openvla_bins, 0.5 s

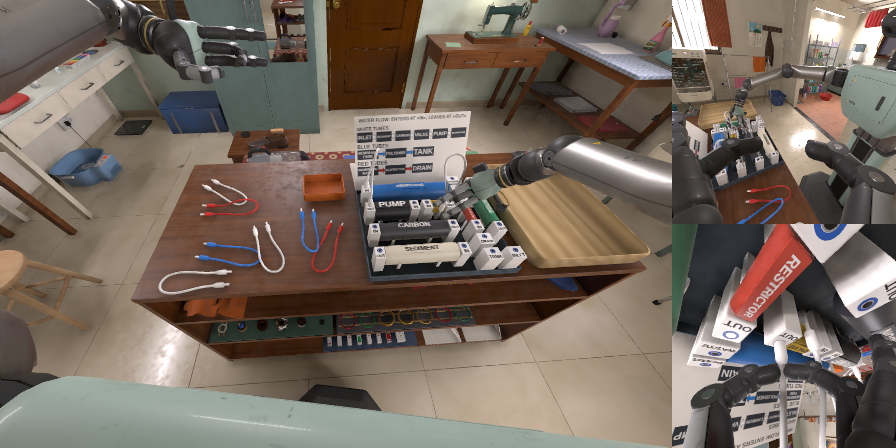R 366 -92 789, -51 21 84, -65 55 -53, 2, tips 0 -13 128, 23 94 136, 0 7 129, -23 97 134. L -180 -275 437, 90 43 -12, -41 70 -59, 43, tips 0 31 129, 23 -102 129, 0 -29 131, -23 -102 129. Base. Head 6 50. Camera 1476, 0 -64 -77

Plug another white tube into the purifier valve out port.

128 126 129 128 128 128 0 128 128 128 128 128 128 128 128 128 128 128 128 128 128 128 128 128 128 87 128 128 128 128 128 128 128 128 128 128 128 128 128 128 128 128 128
